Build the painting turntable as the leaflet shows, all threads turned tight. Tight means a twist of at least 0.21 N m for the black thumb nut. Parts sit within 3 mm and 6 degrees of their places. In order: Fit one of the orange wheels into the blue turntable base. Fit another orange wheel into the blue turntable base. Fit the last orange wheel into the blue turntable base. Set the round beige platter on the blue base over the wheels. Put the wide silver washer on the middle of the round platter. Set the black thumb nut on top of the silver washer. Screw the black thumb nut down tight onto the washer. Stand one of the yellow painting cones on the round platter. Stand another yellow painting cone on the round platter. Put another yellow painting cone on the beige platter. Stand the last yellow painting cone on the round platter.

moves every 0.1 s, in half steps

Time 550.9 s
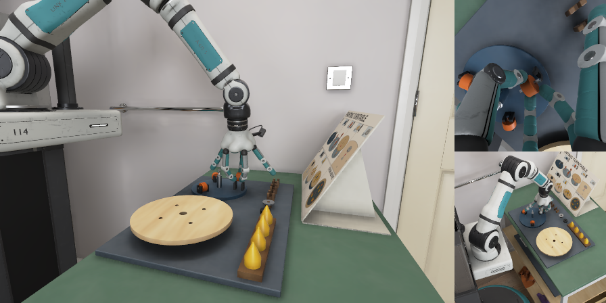C511 R510555433505599516470517406024t500480646i600468640m512516646r488516646l400468640e437419412

hold
R497510498
R497520498
R497520498
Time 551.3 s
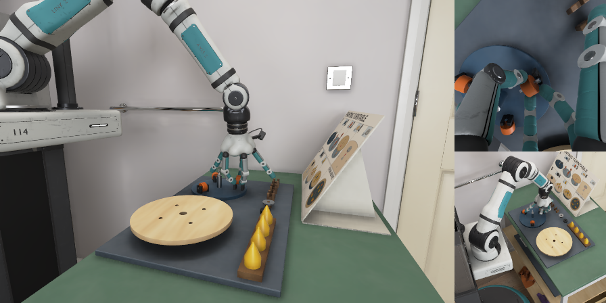C511 R510558433505599516470517406024t500480646i600468640m512516646r488516646l400468640e438420412

R498514499499500497500
R498508499
R498502499500500500500
hold
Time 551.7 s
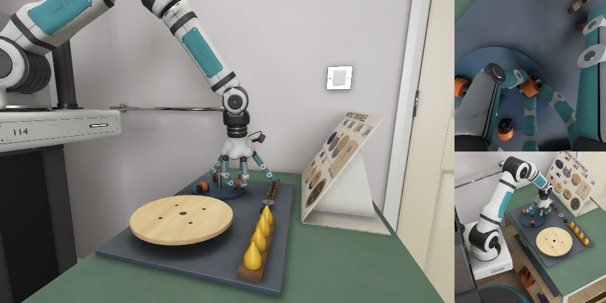C511 R510560433505599516470517406024t500480646i600468640m512516646r488516646l400468640e439421412

hold
hold
R497502498t500506497m495496497r505496497
R497508498t500502499m498498499r502498499
